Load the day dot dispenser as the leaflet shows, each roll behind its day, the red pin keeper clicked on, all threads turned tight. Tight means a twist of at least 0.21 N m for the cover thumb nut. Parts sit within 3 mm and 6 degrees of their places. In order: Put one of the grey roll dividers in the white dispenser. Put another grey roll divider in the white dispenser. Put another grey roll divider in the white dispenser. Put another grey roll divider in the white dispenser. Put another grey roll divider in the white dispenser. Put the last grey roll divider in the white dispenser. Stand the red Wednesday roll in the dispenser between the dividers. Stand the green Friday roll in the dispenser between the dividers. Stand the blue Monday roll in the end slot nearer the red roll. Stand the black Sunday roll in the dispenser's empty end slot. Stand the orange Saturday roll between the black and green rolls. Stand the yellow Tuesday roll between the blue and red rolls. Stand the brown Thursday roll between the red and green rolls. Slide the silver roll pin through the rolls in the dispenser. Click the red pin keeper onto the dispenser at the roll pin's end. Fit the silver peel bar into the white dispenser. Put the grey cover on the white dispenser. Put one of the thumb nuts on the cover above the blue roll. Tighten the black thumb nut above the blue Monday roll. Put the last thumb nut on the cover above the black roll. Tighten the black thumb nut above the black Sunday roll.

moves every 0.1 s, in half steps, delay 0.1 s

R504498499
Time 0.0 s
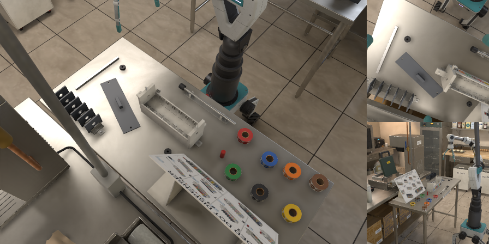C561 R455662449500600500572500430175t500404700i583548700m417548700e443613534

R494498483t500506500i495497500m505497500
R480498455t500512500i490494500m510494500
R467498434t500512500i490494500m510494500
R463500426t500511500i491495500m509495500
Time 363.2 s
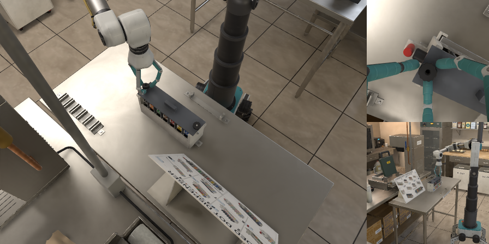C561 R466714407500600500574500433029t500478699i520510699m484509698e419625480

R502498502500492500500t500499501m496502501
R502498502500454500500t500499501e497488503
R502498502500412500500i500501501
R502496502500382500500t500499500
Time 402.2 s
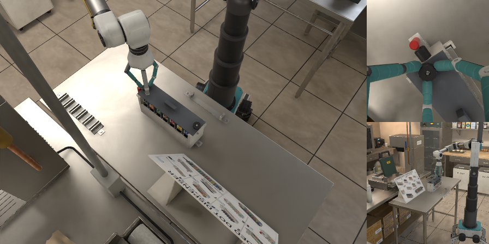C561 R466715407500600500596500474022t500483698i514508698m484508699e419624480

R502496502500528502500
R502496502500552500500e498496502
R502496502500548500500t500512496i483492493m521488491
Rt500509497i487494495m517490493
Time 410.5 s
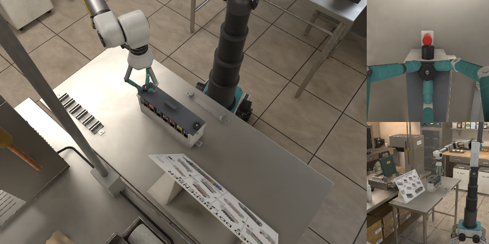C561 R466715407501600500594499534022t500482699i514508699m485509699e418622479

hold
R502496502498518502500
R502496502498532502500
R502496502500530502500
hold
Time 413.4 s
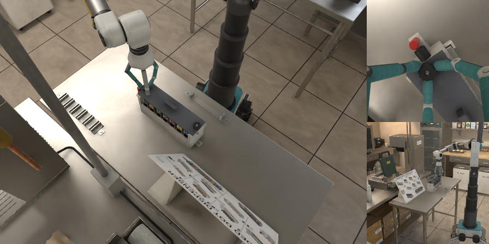C561 R466715407500600500596500472022t500483699i514509699m485509699e419624480

R500496502500500500500
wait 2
R501494504500518500500t500518494i477481489
R501496504500532500500e498494502
R501496504500530500500
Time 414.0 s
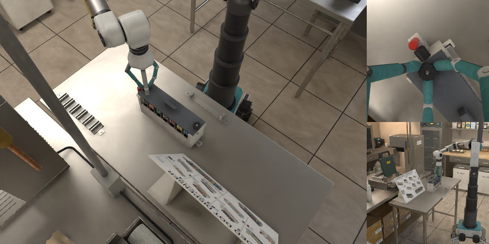C561 R466715407500600500593500464022t500482699i514508699m485509699e419624480

hold
R501496504500506502500
hold
hold
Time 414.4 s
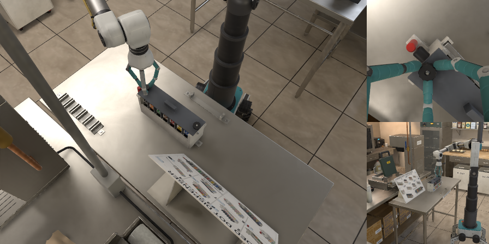C561 R466715407500600500591500458022t500483699i515507699m485509699e419623480

R501494504500518500500i475484488m523484489
R501494504500532500500
R501496504500530500500
hold
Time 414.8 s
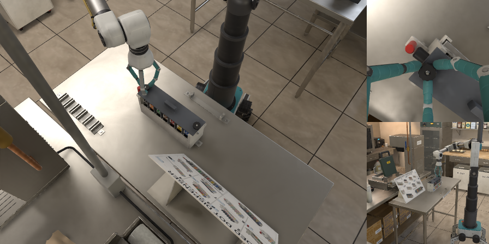C561 R466715407500600500584500446022t500483699i515507699m485509699e419624480

hold
Ri474485488
hold
R501494504500504500500
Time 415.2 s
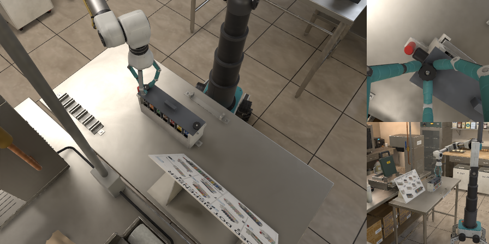C561 R466715407500600500583500444021t500483698i515507699m485509699e419624480

R500494502500518500500
R500496502500532502500
R500496502500530502500
Ri473486488m523483489
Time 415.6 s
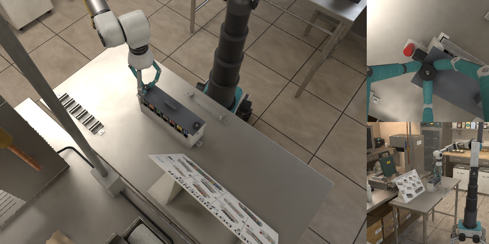C561 R466715407500600500575500433021t500483698i515507699m485509699e419624480

hold
hold
hold
Rt500509497i486492495m512492495
Rt500501500i500499500m501500500
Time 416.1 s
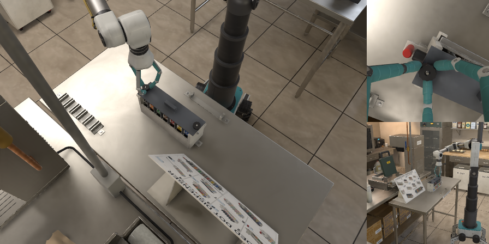C561 R466715407500600500573500431022t500483699i514509699m485509699e419625480

Rt500499500i502499500m499500500
Rt500498500i502499500m499500500
R503496503t500498500m498500500
Rt500497500i501500500m498501500
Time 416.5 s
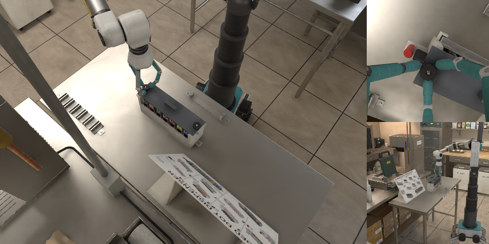C561 R465714407500600500573500431027t500481699i518510700m482510700e419624480

Ri503501499m497501500
hold
Rt500498501i503502500m498501500
hold
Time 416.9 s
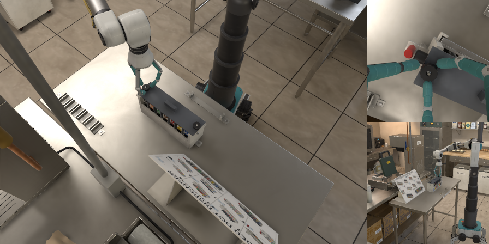C561 R466714407500600500573500431035t500477700i521512700m479512700e419624480

Rt500498500i501501500
Rt500499500
Rt500499500
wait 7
R504498499
hold
hold
hold
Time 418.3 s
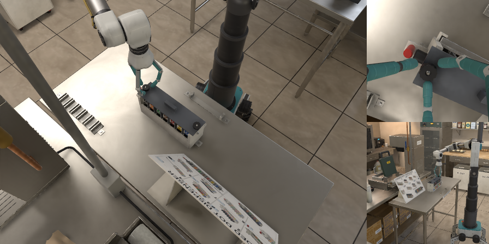C561 R466714407500600500573500431036t500476699i521512699m479512700e419624480

R502498502500458500500
R504498501500418500500
R502498502500388500500
R504498501500380500500e496486501
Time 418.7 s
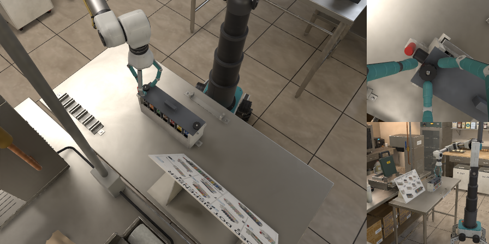C561 R466714407500600500590500455036t500476699i521512699m479512700e419624480

R502498502500378500500
R502498502500378500500
R502498502500378500500
R502498502500378500500
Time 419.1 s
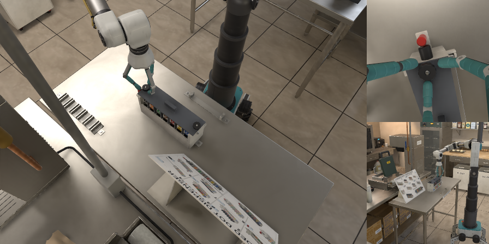C561 R466714407500600500596500527036t500476699i521512699m479512700e418622479

R502496500500378500500e498488500
R504498501500384500500
R504498501500418500500
hold
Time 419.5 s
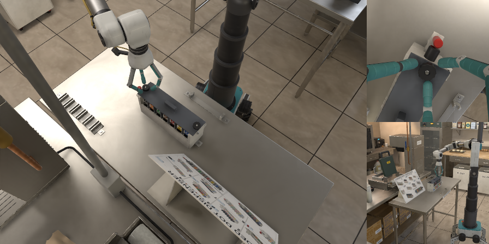C561 R466714407500600500555500584036t500476699i521512699m479512700e418620479

hold
hold
hold
Rt500503500i498499500m503499500
Rt500508500i493496500m508496500
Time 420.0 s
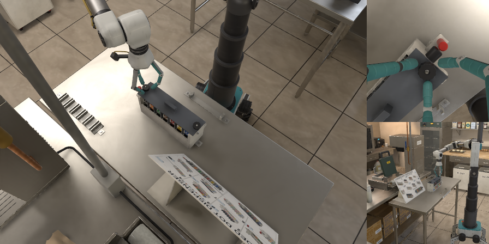C561 R466714407500600500546500589036t500476699i521512699m479512700e418620479

Rt500512500i490494500m511494500
Rt500501499i498499499m502499499
R502498502t500506497i493496497m508495496
Rt500514494i483490492m517490492
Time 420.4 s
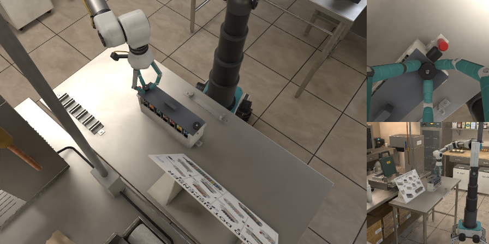C561 R466714407500600500546500589025t500480700i516509699m484509700e418620479

Rt500519493i478487490m523487490
hold
Ri480487491
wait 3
R502496502500504502500
R502496502500530502500
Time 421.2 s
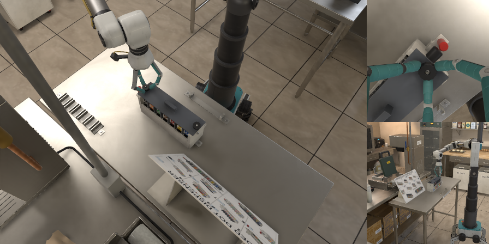C561 R466715407500600500546500589022t500482698i514509698m486509699e418620478

R502496502500556500500
R502496502498552500500
Ri480486491m520486490
hold
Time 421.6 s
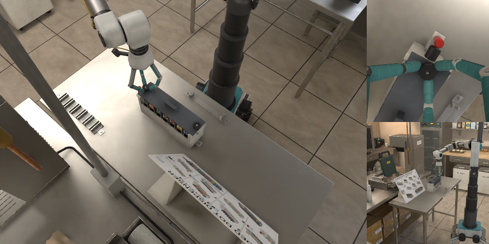C561 R466715407500600500568500574022t500482698i515509698m486509698e418621479

hold
hold
R502496502500518500500
R502496502500532500500
